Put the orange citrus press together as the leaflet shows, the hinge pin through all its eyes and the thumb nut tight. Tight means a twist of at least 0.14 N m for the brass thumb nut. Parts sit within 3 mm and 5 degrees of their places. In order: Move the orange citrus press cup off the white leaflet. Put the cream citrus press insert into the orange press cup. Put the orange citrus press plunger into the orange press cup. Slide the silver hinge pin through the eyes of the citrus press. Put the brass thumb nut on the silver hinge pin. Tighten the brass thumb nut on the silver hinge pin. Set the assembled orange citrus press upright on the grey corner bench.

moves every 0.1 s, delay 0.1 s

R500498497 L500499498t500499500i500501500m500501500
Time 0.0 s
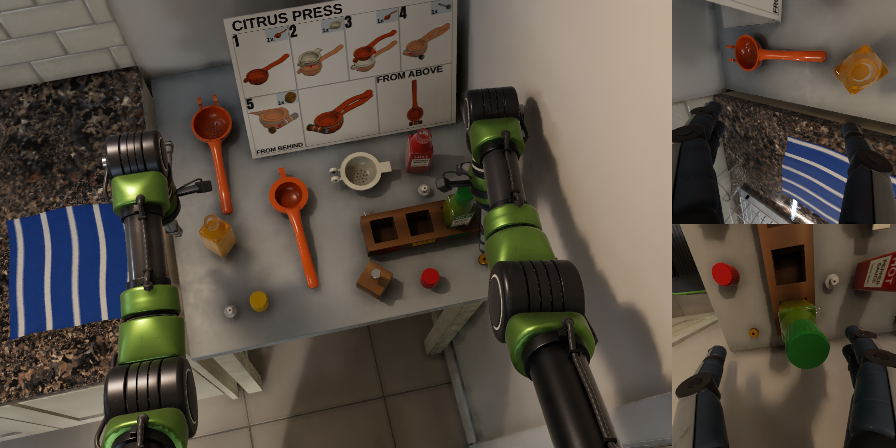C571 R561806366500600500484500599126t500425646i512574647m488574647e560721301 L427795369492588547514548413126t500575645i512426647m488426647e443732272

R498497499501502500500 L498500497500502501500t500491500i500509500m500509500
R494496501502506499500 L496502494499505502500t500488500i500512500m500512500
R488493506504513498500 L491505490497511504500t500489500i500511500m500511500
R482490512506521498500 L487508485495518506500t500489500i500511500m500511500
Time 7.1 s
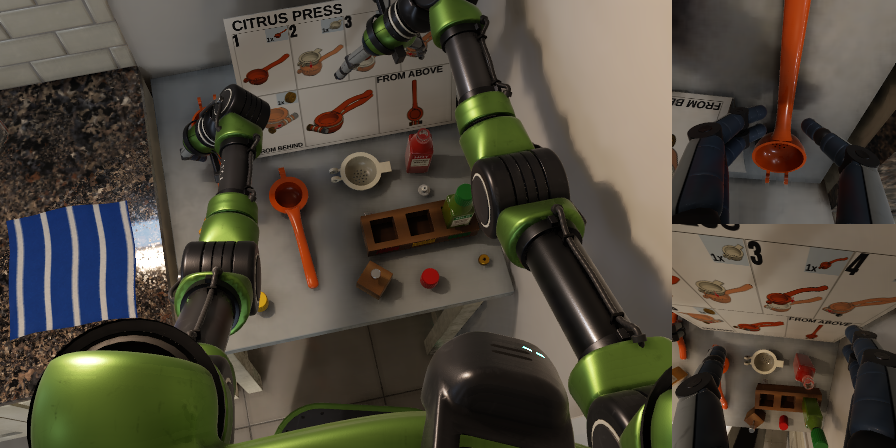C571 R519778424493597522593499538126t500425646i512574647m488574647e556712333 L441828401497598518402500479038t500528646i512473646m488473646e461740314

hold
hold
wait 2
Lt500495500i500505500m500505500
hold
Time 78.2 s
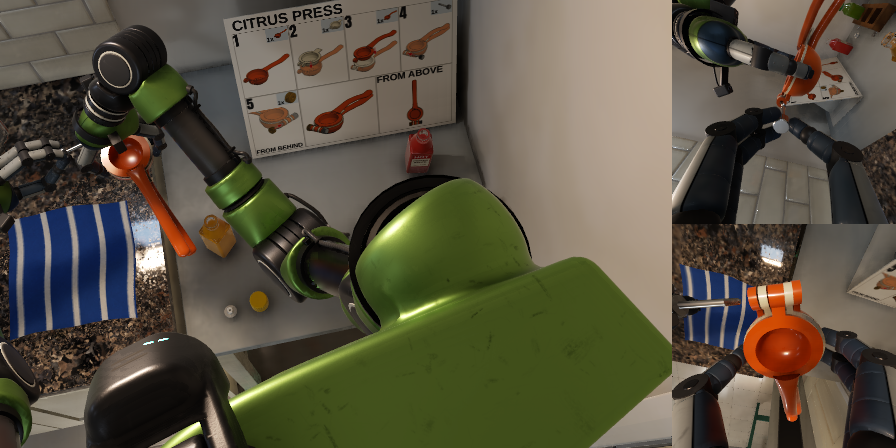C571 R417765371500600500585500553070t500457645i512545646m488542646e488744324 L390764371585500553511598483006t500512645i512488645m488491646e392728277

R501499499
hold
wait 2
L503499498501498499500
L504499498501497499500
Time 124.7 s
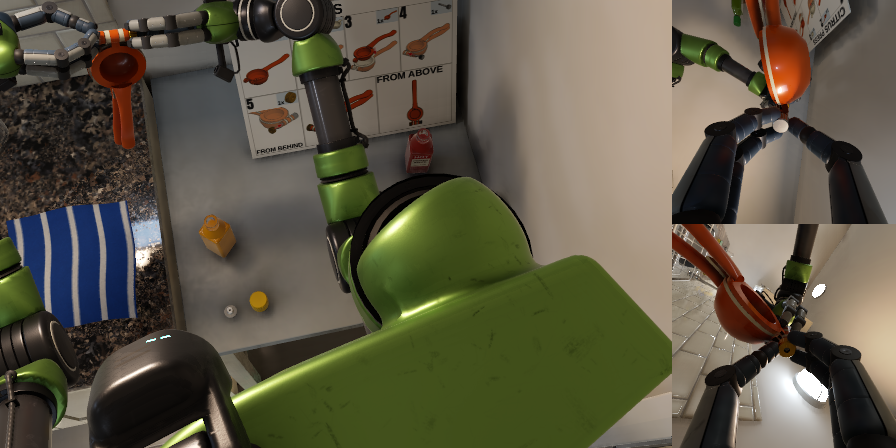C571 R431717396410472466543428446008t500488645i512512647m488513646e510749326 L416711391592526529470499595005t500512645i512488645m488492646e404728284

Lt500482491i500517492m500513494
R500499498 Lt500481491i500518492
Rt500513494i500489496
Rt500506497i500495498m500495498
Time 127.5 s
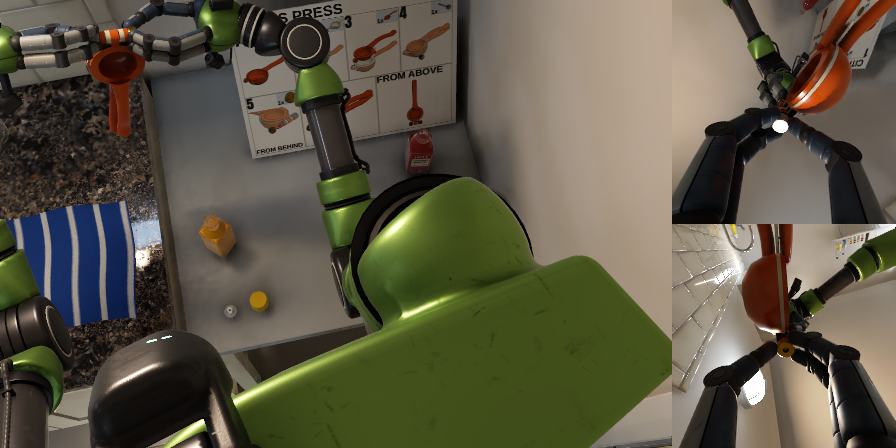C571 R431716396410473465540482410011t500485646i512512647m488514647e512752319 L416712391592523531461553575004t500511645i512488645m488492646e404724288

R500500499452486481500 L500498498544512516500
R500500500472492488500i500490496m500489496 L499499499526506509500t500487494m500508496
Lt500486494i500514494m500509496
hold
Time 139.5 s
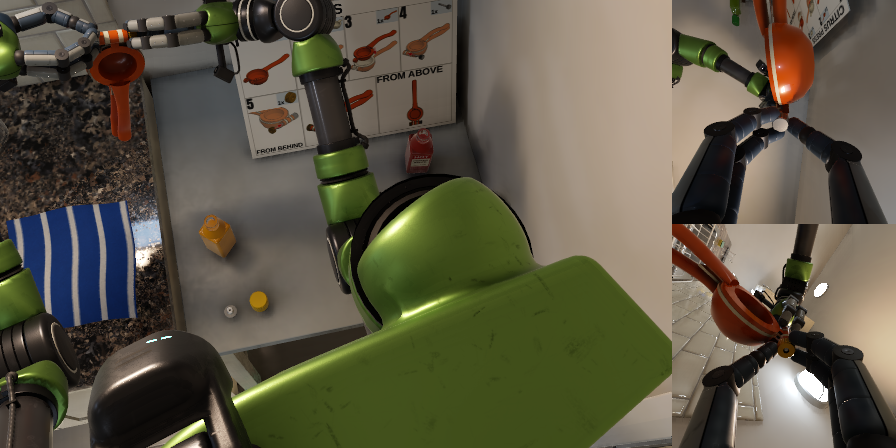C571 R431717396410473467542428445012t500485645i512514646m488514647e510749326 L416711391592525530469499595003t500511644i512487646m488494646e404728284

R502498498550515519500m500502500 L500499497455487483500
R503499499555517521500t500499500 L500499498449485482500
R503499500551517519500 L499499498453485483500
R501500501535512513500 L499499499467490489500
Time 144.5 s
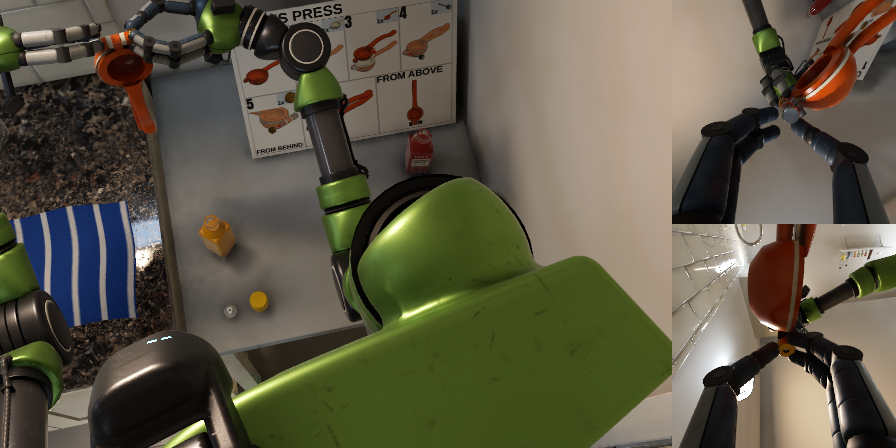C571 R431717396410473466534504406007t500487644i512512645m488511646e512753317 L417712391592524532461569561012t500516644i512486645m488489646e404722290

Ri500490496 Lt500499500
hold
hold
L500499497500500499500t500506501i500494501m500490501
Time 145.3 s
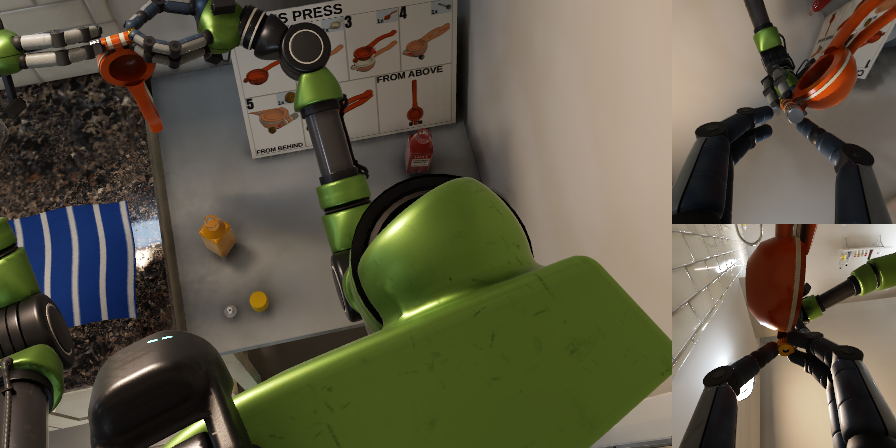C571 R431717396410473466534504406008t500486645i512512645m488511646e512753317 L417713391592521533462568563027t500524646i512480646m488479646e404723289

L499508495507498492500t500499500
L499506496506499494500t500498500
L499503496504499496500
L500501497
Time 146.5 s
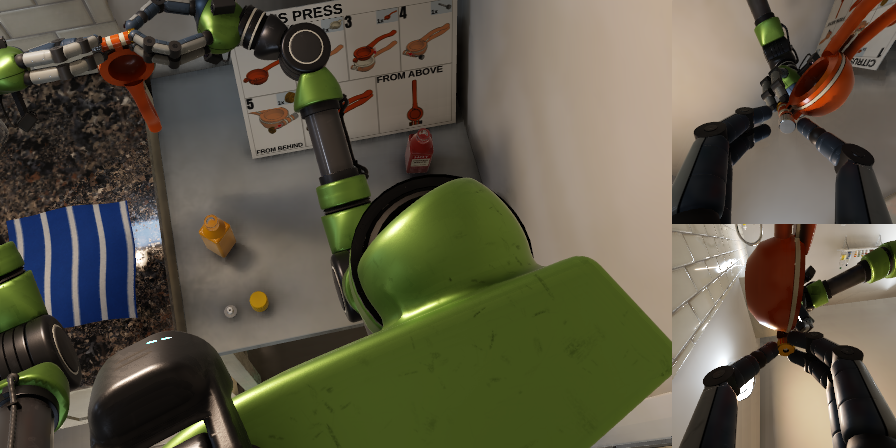C571 R431717396410473466534504406008t500487644i512512645m488511646e512753317 L416716390593509536467566568027t500523646i512479646m488478646e405729283

hold
hold
Rt500515494i500489496m500487494
hold
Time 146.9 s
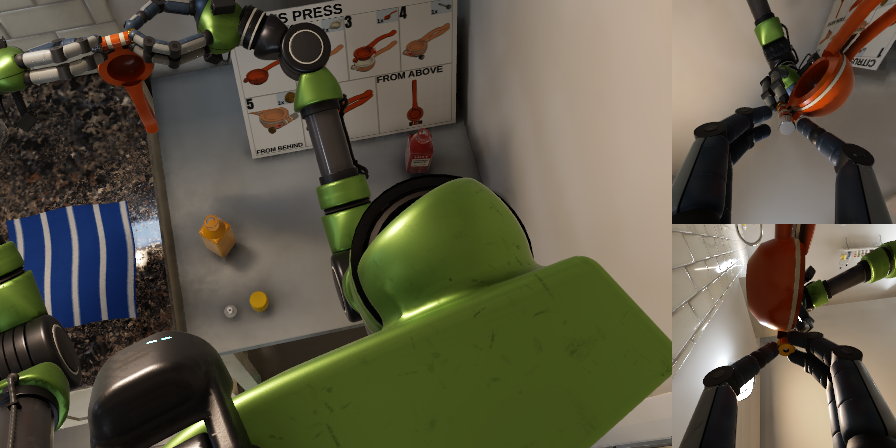C571 R431717396410473466534504406008t500487644i512512646m488511646e512753317 L416716390593509536467566568027t500523646i512479646m488478646e405729283

Rt500515493
Rt500516493
Ri500488496m500486494
Rm500486493
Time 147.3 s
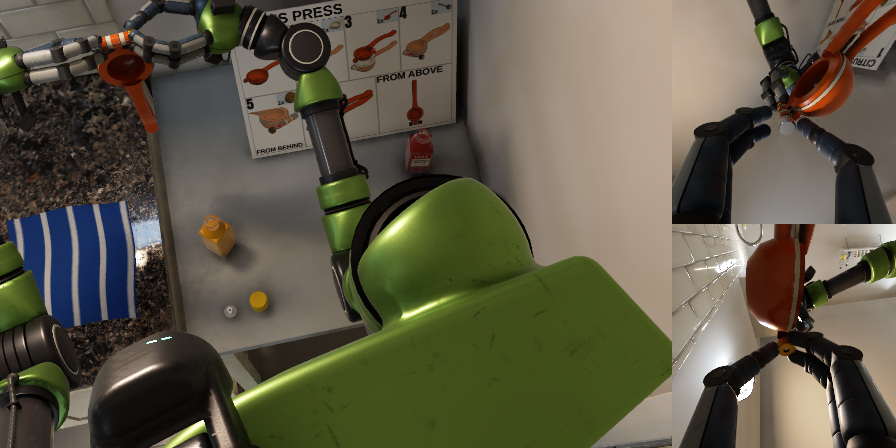C571 R431717396410473466534504406007t500487644i512512645m488511646e512753317 L416716390593509536467566568027t500523646i512479646m488478646e405729283

Rm500485493
Lt500495500i500504500m500505500
L500500498
L499501499t500495500
Lt500495500i500504501m500505500
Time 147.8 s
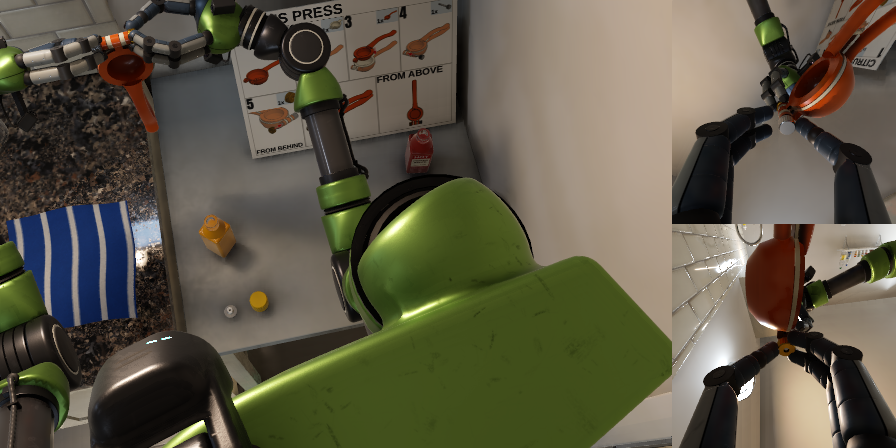C571 R431717396410473466534504406007t500487644i512512646m488511646e512753317 L416716390593509536467566568022t500520646i512481646m488481647e405729283

Lt500495500i500504501m500505500
Lt500495500i500504500m500505500
Rt500517492i500487495 Lt500500499i500506500m500505500
Lt500501500i500506500m500501500
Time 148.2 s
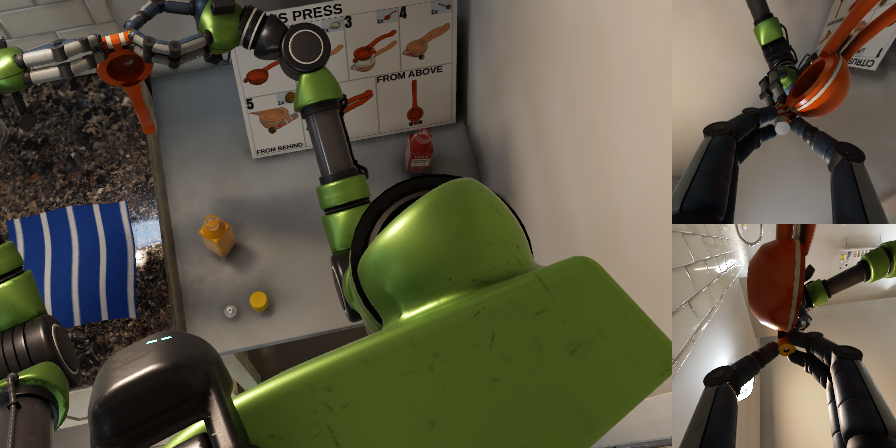C571 R431717396410473466534504406007t500487644i512512646m488511646e512753317 L416716390593509536467566568013t500515646i512485647m488486647e405729283

Rt500518492m500484492 Li500505500
Li500506500m500499500
Lt500497499i500502499m500502499
L500498498t500489496i500507497m500508497
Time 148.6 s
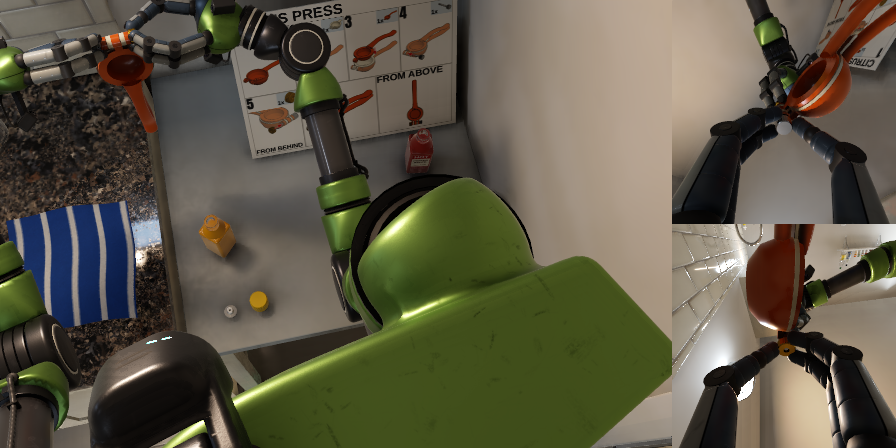C571 R431717396410473466534504406007t500487644i512512645m488511646e512753317 L416716390593509536467566568012t500517646i512490647m488487647e405729283

Rt500518491i500486494 L500497498499500502500t500485494i500509496m500511496
Rt500519491m500483491 L500496498499500504500t500485494i500510495m500511496
Ri500485494 L501494497498499507500t500486493i500511495m500512495
Rm500483491 L501492497497499510500i500510495m500513495
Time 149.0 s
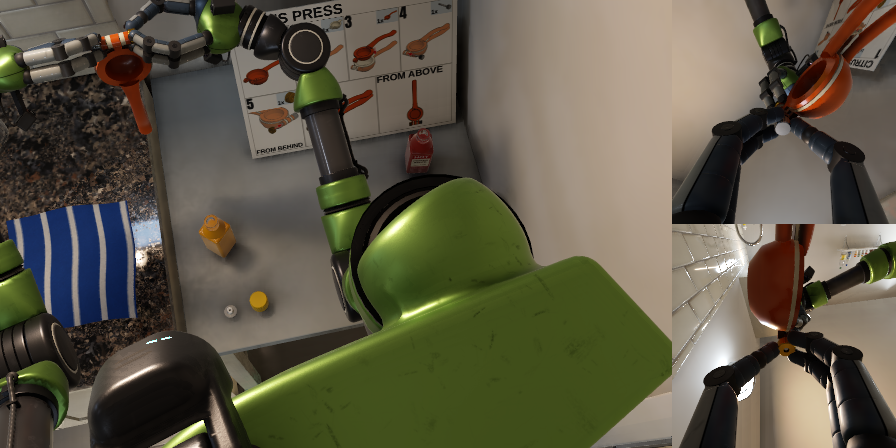C571 R431717396410473466534504406007t500487644i512512645m488511646e512753317 L416716390593511536466566567007t500514645i512492646m488488646e405728284

Rt500520490 L501491498496499511500t500486494
L501491498496499511500m500514495
L501493498497499509500t500483493i500511495m500515494
L501495498498499507500t500481491i500513494m500517493
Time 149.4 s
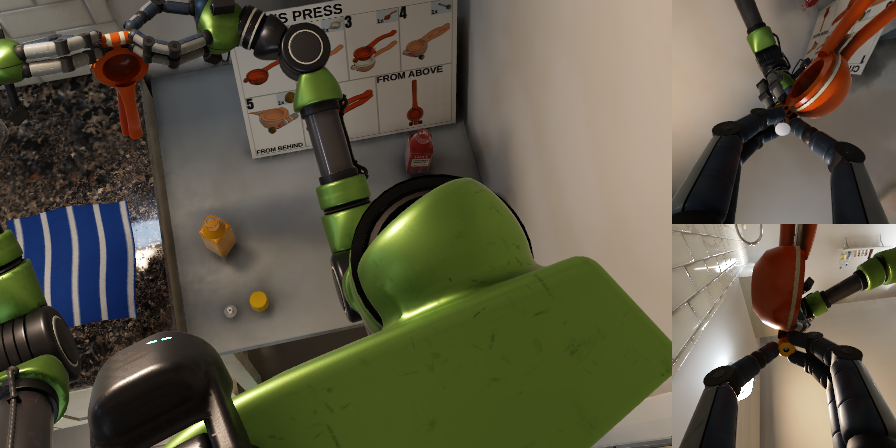C571 R431717396410473466534504406007t500487644i512512646m488510646e512753317 L416714390590523537457564564006t500514645i512493646m488489646e405726286

Lt500480490i500514494m500518492
L500497498t500480490i500513494
Lm500517492
Lt500481491i500511495m500517493
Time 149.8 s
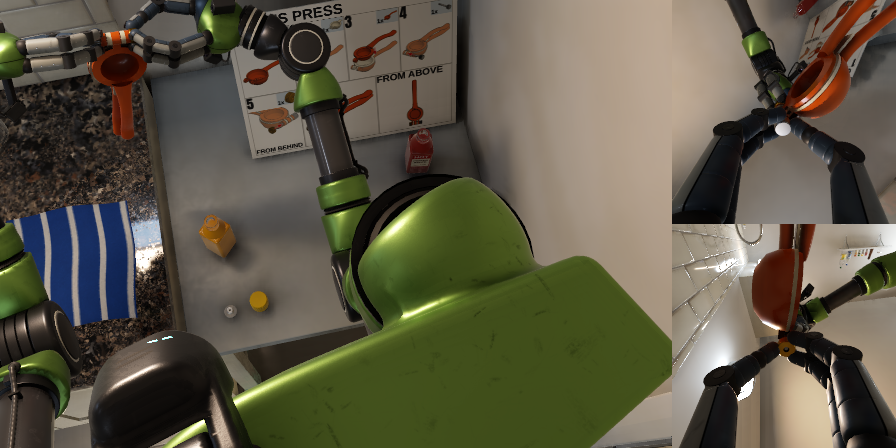C571 R431717396410473466534504406007t500487644i512512646m488510645e512753317 L417713390588529537453563562005t500514645i512494646m488489646e406725287

Lt500480490i500513494m500518492
Rt500518491i500486494m500485493
Rt500516493i500487495m500487494
Rt500515494i500488496m500488495 Li500512494
Rt500514494i500489496
Rt500513494m500488495
Rm500489495
Rm500489496
Rt500513495i500490496
R500499498495499498500m500490496 L500499497505501502500
R499499497479494492500t500512495 L500499498518505507500
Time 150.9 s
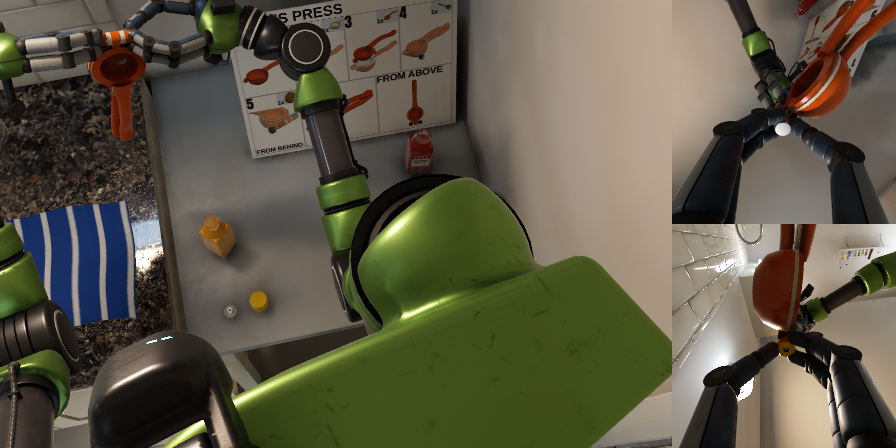C571 R431717396410473466534504406007t500487644i512512646m488511646e512753317 L417713390588529537453563562005t500514645i512494646m488489646e406725287

R499499497462489486500 L500499498532510511500i500512495
R499498497448485481500 L500499498543513515500t500486494i500507497m500513494
R499499498440483479500 L500499498550514517500
R499500499451486482500 L499499499541510514500m500514494
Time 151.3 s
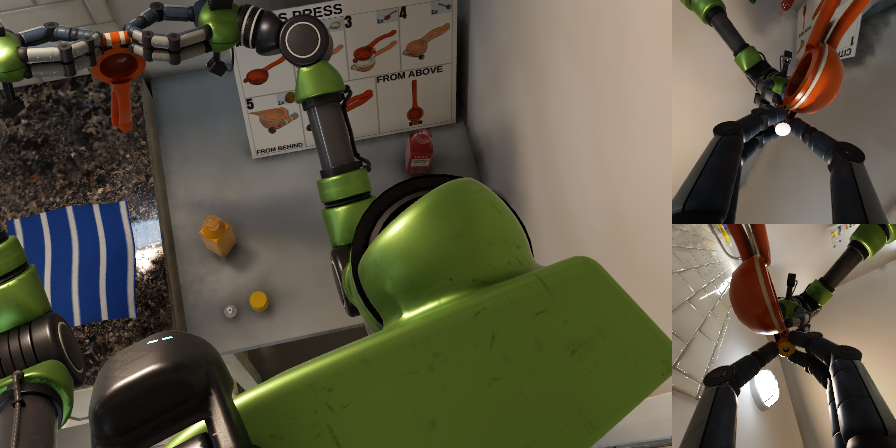C571 R431717395410472466542465416008t500487645i512512646m488511646e512752320 L417713390589528536455535582005t500514644i512494646m488489646e406729283

R499499499471492489500 L499499499524505508500i500508497
L500499499
Li500509496
Lt500484493i500510495m500516493
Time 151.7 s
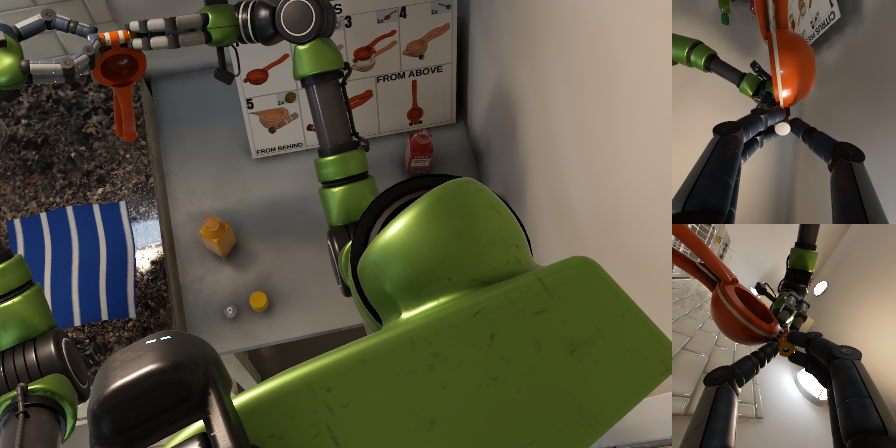C571 R431717396410472468542427446008t500487645i512512646m488511646e511750325 L416713390589526538461497592006t500514644i512493646m488489646e407733280

Lt500481491i500512494m500518492
Lt500480491i500513494
Lm500519491
Rt500510496i500492497m500492497
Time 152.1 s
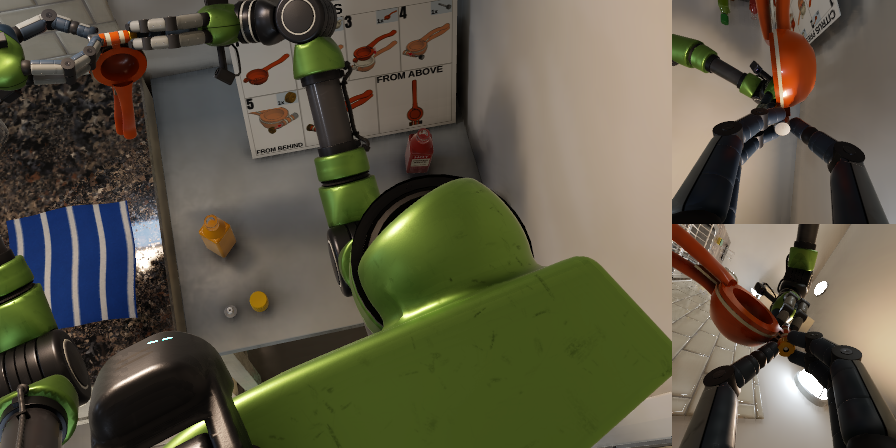C571 R431717395410472468542427445008t500487645i512512646m488511646e511749325 L417713390589526538461497592005t500513644i512493646m488489646e407733280

Rt500504499i500497499m500497499
Rt500499500i500501500m500501500
Rt500498500i500502500m500502500
R500499497503501501500t500497500i500504500m500503500 L501499498498500499500
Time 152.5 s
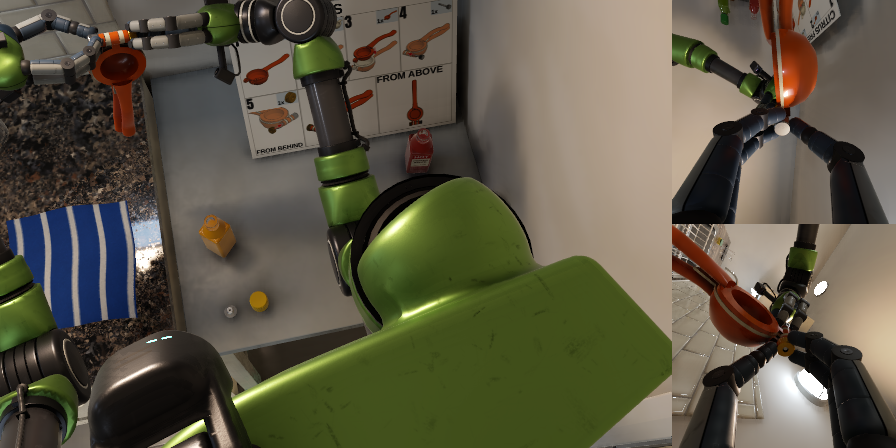C571 R431717396410472468542427445010t500485645i512513646m488512646e511749325 L416713390589526538461497592005t500513644i512493646m488489646e407733280

R500499498521506507500t500497500m500504500 L501499498482495494500
R500498498542512515500i500503500 L501498497463490487500
R501498498554516519500m500502500 L500497497451486483500
R501499498556517520500m500502500 L500497498449484482500
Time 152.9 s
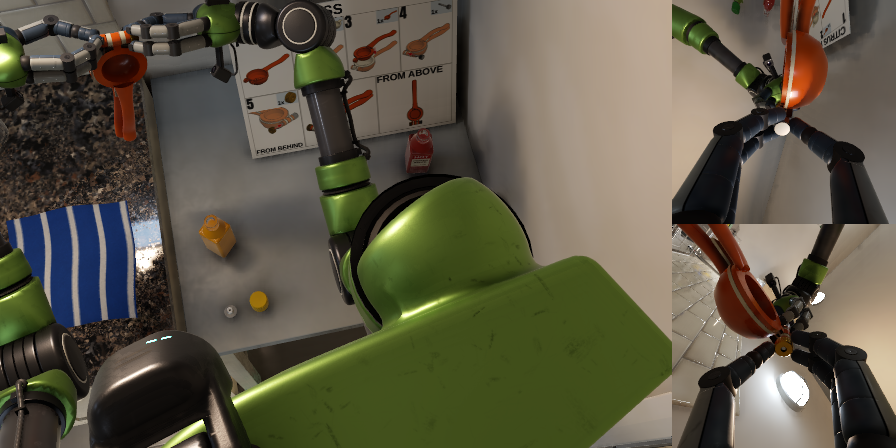C571 R431717395410472466543452424017t500482645i512516646m488515646e511751323 L417713390589527537457525586005t500513644i512494646m488489646e407731281

R501500499546515516500i500501500m500502500 L499498498458487486500
R501500500528510510500 L499498499474492492500
Ri500501500
R500499499t500499500m500501500 L500498498497499499500
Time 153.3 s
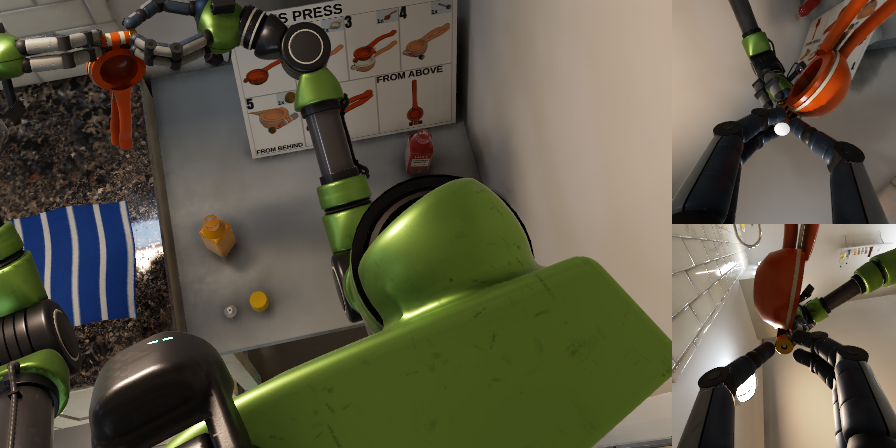C571 R431717396409474467534502406019t500481645i512517646m488517646e512753317 L417713390588530536453566559005t500513644i512494646m488489646e406725288

hold
Ri500501500
hold
hold
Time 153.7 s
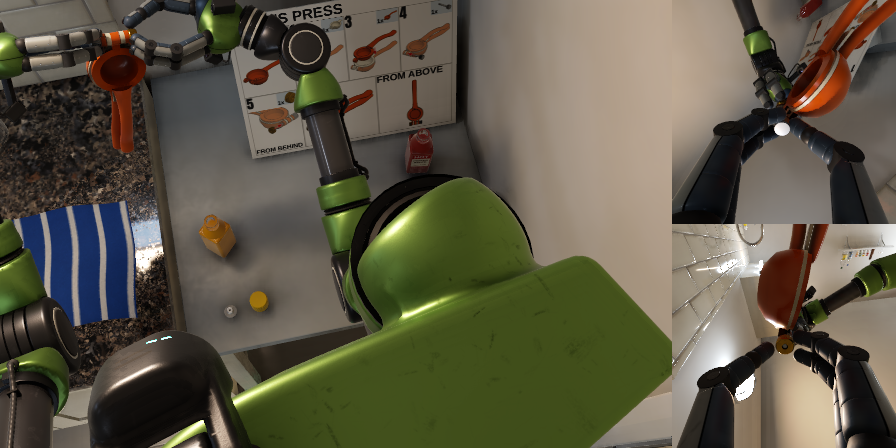C571 R431717396409473467533503406020t500481645i512518646m488518646e512753317 L417713390588530537453567557005t500513644i512494646m488489646e406724288

hold
R499501498t500504500i500496500m500497500
R499502497 L500498498501500500500
Rt500504500i500496500
R499500497496500499500t500504500i500496500m500497500 L500498498504501501500
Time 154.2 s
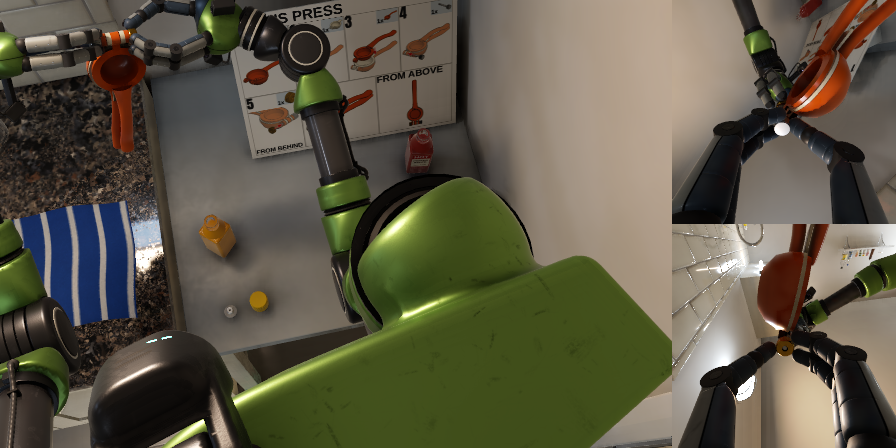C571 R431717396409473467533503406015t500483645i512516646m488516646e512753317 L417713390588530537453567558005t500513644i512494646m488489646e406724288

R499499497482495493500t500499500i500496500m500497500 L500498498517505506500
R498499497465490488500i500496500m500497501 L500499498532510511500
R499499498451485482500i500495500m500501500 L500499498545513516500t500481491i500511495m500520490
R499500498442483479500t500507498i500499499m500498499 L499499498553515518500t500486494i500507497m500516492
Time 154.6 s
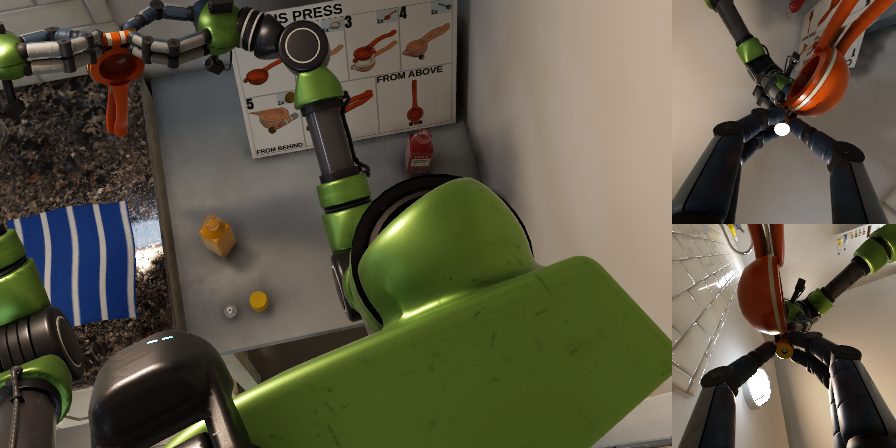C571 R431717395410473467540476411013t500482646i512512646m488514647e512752317 L417713390589529536454547575005t500513644i512494646m488489646e406727286

R499499499449485481500t500513495i500495497m500494497 L499499499547513516500
R499499499468491487500t500517494i500492496m500489496 L498499499529507510500t500484493i500509496m500518492
R500499499t500514495i500490496 L499499499t500487495i500507497m500516493
Rt500512495m500488495 Li500510496
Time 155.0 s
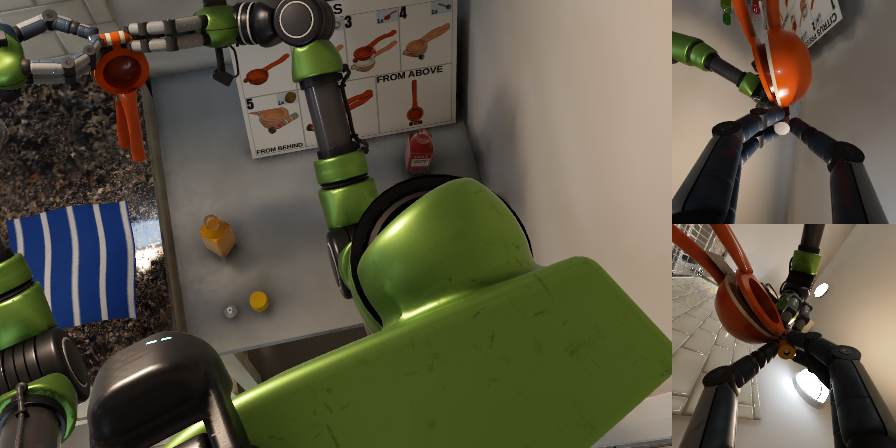C571 R430718395409473468541428444009t500487644i512511646m488514646e511750325 L416713390589526538462498592005t500513644i512492646m488489646e407732280

Ri500490496 L500498498501500499500t500485493i500511495m500518491
R501498498500500500500 Lt500482491i500512494m500519490
Lt500481491i500513494m500520490
R500499498t500510496i500491496m500490496
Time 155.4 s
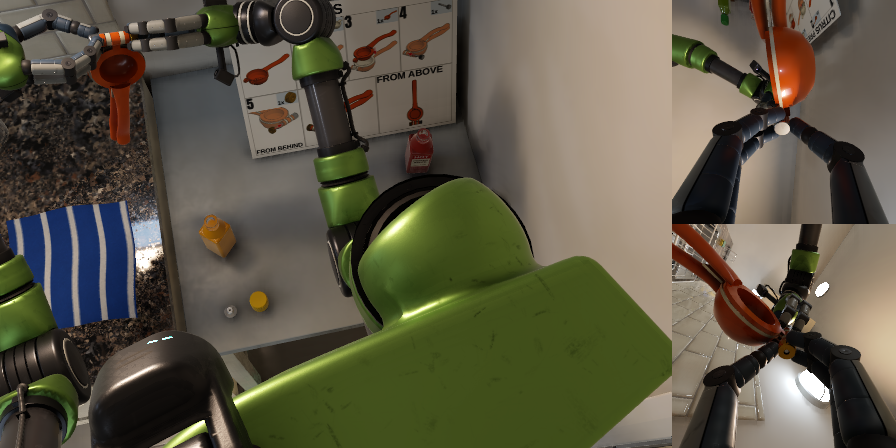C571 R431718395409473468541427445008t500487644i512511646m488514646e511750325 L417713390589526538462497592005t500513644i512493646m488489646e407733280

Rt500512495i500490496m500489496
hold
Rt500507497i500494497m500493497
Rt500501500i500499500m500499500
Rt500499500i500501500m500501500 L500498497
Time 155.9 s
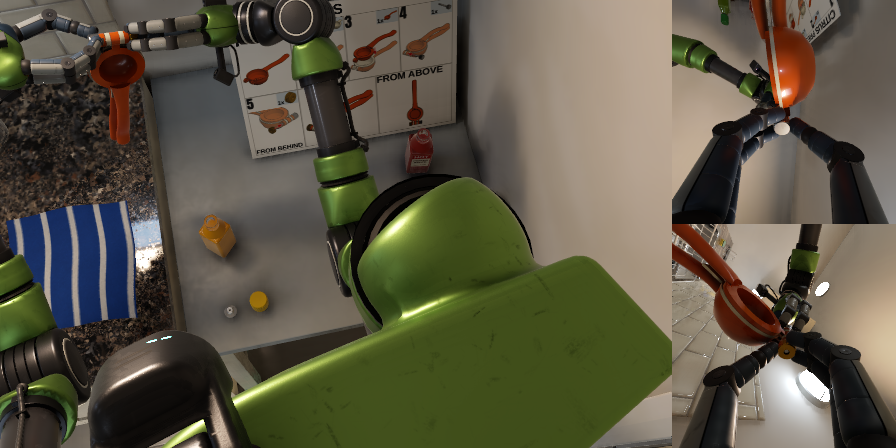C571 R430718395409473468541427445009t500486644i512511646m488514646e511750325 L417713390589526538462497592005t500513644i512493646m488489646e407733280

Rt500497500i500503500m500503500
R500499498509502503500t500497500i500503500m500503500 L500499497492498497500
R501498498529508511500 L501499498474493491500
R502498499547514517500t500498500i500502500m500501500 L501498498457488485500
